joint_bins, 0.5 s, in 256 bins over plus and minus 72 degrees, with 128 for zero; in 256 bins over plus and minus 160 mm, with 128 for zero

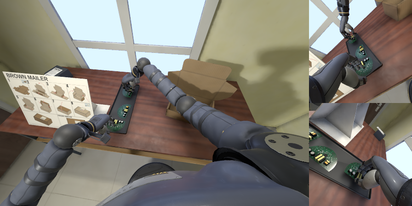R joints 51 3 -33 59 52 -74 -41, 644 1 872, 0 2 -100, 39 92 2, 15, tips 16 30 124, 22 61 126, 5 60 125, -13 60 122, -27 56 109. L joints 10 39 -31 139 27 -83 26, 391 140 887, 2 -1 -100, -89 45 -2, 32, tips 15 -23 125, 21 -70 126, 4 -70 125, -12 -71 121, -28 -73 110. Torso joints 705. Base. Head -16 54. Camera 120 -20 1407, 56 -16 -81, -28 -96 0

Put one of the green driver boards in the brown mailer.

119 143 126 157 129 123 146 0 128 128 128 128 128 128 128 128 128 128 128 128 128 128 128 128 128 127 128 127 127 128 84 128 128 128 128 128 128 128 128 128 128 128 128 128 128 128 128 128 128 128 128 128
